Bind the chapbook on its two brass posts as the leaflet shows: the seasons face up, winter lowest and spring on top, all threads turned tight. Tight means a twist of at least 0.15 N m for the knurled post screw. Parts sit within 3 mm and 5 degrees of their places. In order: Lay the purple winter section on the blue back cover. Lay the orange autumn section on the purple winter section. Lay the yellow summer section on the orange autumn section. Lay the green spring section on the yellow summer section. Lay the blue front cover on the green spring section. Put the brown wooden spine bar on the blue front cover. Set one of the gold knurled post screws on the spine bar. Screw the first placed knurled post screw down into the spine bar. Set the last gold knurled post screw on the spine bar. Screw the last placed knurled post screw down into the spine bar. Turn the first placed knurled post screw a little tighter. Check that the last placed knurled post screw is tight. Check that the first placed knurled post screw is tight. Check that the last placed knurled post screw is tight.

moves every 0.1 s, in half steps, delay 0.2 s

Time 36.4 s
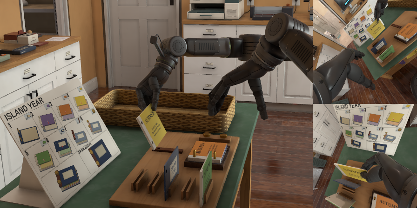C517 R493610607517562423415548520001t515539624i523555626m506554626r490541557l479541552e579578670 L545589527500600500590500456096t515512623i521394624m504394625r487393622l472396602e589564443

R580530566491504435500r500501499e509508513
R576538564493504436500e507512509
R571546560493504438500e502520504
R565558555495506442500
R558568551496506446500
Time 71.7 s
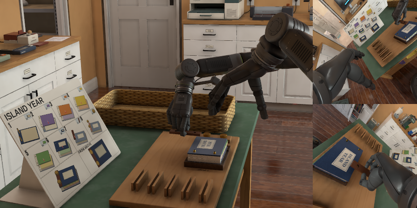C517 R518643631500600500473500404009t517530607i518563608m506545563r490542556l478542551e593591684 L545589527500600500590500456096t515512623i521394624m504394625r487393622l472396602e589564443

R540496420
R538500429
R534508445
R529514459
R520512476
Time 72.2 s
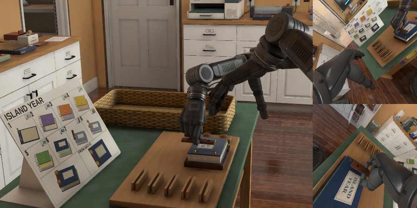C517 R528643610500600500473500404009t518530607i518563608m506545563r490542556l478542551e592591682 L545589527500600500590500456096t515512623i521394624m504394625r487393622l472396602e589564443

R515508487
R507504493
hold
hold
hold
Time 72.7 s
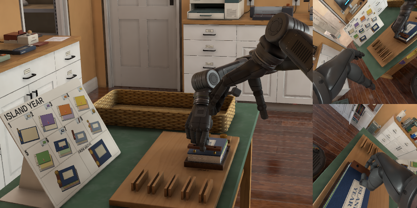C517 R531646606500600500473500404009t518530607i518563608m506545563r490542556l478542551e592592682 L545589527500600500590500456096t515512623i521394624m504394625r487393622l472396602e589564443

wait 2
R502500502
R502502502
R502506500
R502508500
R502510500
R502510502t500504498i501494498
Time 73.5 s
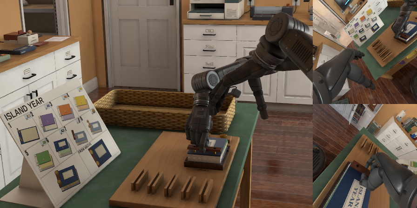C517 R531647606500600500473500404009t518530607i518563608m506545563r490542556l478542551e592593682 L545589527500600500590500456096t515512623i521394624m504394625r487393622l472396602e589564443

Rt500501499i500498499
R502504502t500499500i500501500
Rt500498500
R502498500t500497500i500502500
R502494500t500497500i500502499
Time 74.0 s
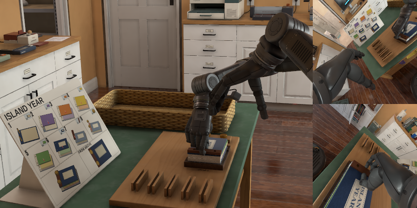C517 R531649606500600500473500404010t518529607i518564608m506545563r490542556l478542551e592594682 L545589527500600500590500456096t515512623i521394624m504394625r487393622l472396602e589564443

R502488500t499495500i499506499m500500502r500499501l500499501
R500472504500502500500t499495500i499506500m500499505r500497503
R499456510500506500500m500500506r500498506l501498505e503474510
R489446531500524500500m500500506l501499503e514466521
R483448556500544500500i500501500m500500506l501499506e529464534
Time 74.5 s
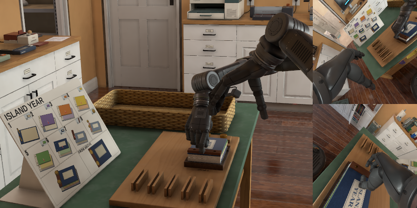C517 R531646606500600500472500404019t517523606i517570608m506544567r490540558l478541552e592593682 L545589527500600500590500456096t515512623i521394624m504394625r487393622l472396602e589564443

R483460586500562500500r500500502e550466548
R495474609500572500500r500500502l500499504
R510486622500574502500r500500502
R526496626500572502500m500500501r500500502
R536506625500564500500r500500502
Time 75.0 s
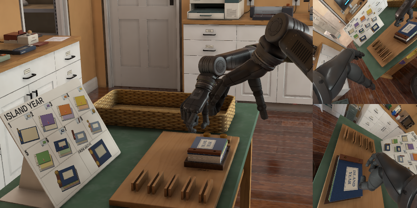C517 R528636625500600500432500427021t517522606i517572608m506544573r490540564l478539559e601585691 L545589527500600500590500456096t515512623i521394624m504394625r487393622l472396602e589564443

R536514619500558500500
R531528612500546498500
R528540598500534500500
R520550573500522500500
R514552545502512500500
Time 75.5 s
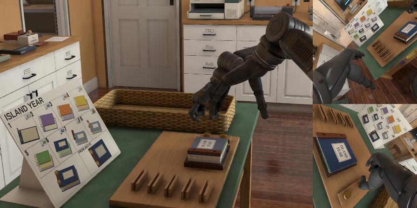C517 R536640655500600500405500468021t517522606i517572608m506544574r490540566l478539559e625583702 L545588527500600500590500456096t515512623i521394624m504394625r487393622l472396602e589564443

R506544522
R502530506
R500514500500500500500
hold
hold
